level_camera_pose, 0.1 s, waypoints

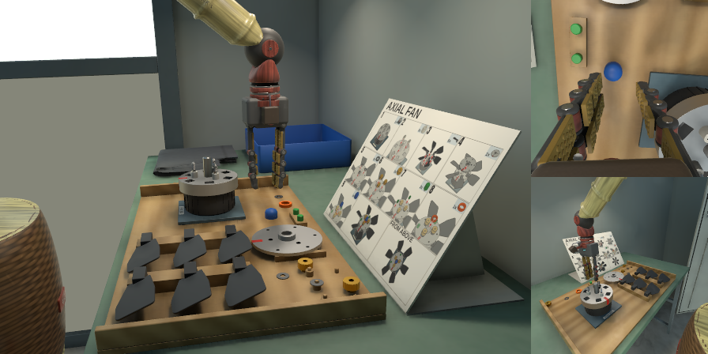R -7 284 978, -2 100 0, -96 -2 -29, 39. Base. Camera 387, -1 28 96, 100 3 0
R498571495498600500404498471039 B500500500

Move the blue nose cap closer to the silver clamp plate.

R501577494499600500405499470039
